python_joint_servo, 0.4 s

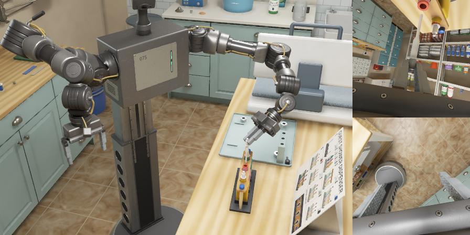R joints -19 132 16 113 -65 33 134, 418 -476 407, 0 0 -100, 0 -100 0, 110. L joints 78 44 -87 89 -43 37 50, 556 137 263, -9 -86 -51, 99 -10 0, 12. Torso joints 923. Base. Camera 1488 -884 1230, -69 50 -53, 60 80 -3
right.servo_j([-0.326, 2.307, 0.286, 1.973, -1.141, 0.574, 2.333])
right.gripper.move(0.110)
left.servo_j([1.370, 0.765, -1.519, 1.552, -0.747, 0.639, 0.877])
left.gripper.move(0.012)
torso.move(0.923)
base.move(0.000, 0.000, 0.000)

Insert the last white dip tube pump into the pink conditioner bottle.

left.servo_j([1.286, 0.736, -1.549, 1.486, -0.703, 0.629, 0.790])
left.gripper.move(0.000)
